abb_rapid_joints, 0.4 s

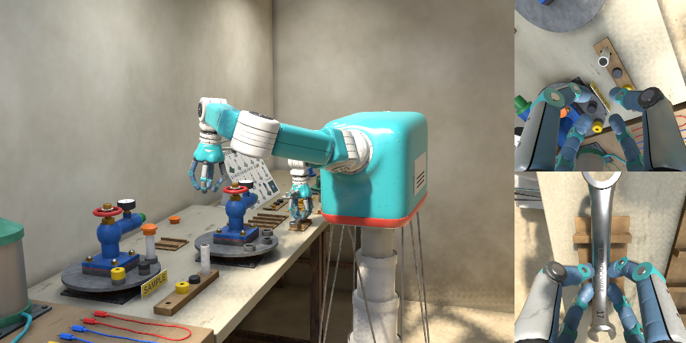R joints 63 61 -79 125 -107 77 -61, 343 -227 40, -2 1 -100, 75 -66 -2, 19, tips 0 -16 122, 17 0 121, 0 17 121, -16 0 122. L joints 71 94 -52 121 -78 90 -116, 387 378 275, 14 0 -99, -94 -31 -13, 31, tips 0 22 123, 22 0 123, 0 -23 123, -23 0 123. Torso joints 449. Base. Camera -401 1681 605, 43 -88 -19, -90 -43 -2
T_ROB_R: MoveAbsJ [63.1,60.7,-79.3,124.6,-107.0,76.6,-60.7], vmax, fine, tool0;
T_ROB_R: g_MoveTo 19.3;
T_ROB_R: Set_thumb [0.0,-15.7,121.8];
T_ROB_R: Set_index [17.0,0.0,121.5];
T_ROB_R: Set_middle [0.0,16.9,121.5];
T_ROB_R: Set_ring [-16.3,0.0,121.9];
T_ROB_L: MoveAbsJ [70.8,93.9,-52.2,121.4,-78.1,89.8,-115.7], vmax, fine, tool0;
T_ROB_L: g_MoveTo 31.4;
T_ROB_L: Set_thumb [0.0,22.1,123.1];
T_ROB_L: Set_index [22.4,0.0,123.3];
T_ROB_L: Set_middle [0.0,-22.7,123.2];
T_ROB_L: Set_ring [-22.8,0.0,123.0];
Set_torso [449.5];
Set_base [0.0,0.0,0.0];

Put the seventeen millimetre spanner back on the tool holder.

T_ROB_R: MoveAbsJ [62.0,60.0,-80.0,123.7,-108.7,75.8,-60.8], vmax, fine, tool0;
T_ROB_R: g_MoveTo 4.5;
T_ROB_R: Set_thumb [1.0,18.2,92.8];
T_ROB_R: Set_index [-26.1,-1.0,78.5];
T_ROB_R: Set_middle [2.0,-25.9,74.5];
T_ROB_R: Set_ring [26.8,-1.0,73.9];
T_ROB_L: MoveAbsJ [70.8,93.7,-52.3,121.3,-78.2,89.8,-115.7], vmax, fine, tool0;
T_ROB_L: g_MoveTo 31.5;
T_ROB_L: Set_thumb [0.0,21.8,123.4];
T_ROB_L: Set_index [22.3,0.0,122.6];
T_ROB_L: Set_middle [0.0,-22.8,123.2];
T_ROB_L: Set_ring [-22.7,0.0,123.0];
